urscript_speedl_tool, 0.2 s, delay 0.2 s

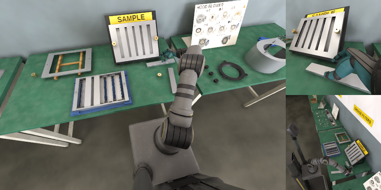R 139 549 627, -74 64 -18, -23 0 97, 24, tips 13 14 105, 13 64 105, 6 37 62. Base. Camera 602, 0 87 50, 100 0 0

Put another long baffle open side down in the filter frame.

speedl(in_tool([-0.027, 0.009, 0.020, 0.00, 0.00, 0.00]), a=5)
rq_move(168)
set_thumb([0.001, -0.018, -0.001])
set_index([0.000, 0.020, 0.000])
set_middle([0.000, 0.000, 0.000])
set_base([0.000, 0.000, 0.00])
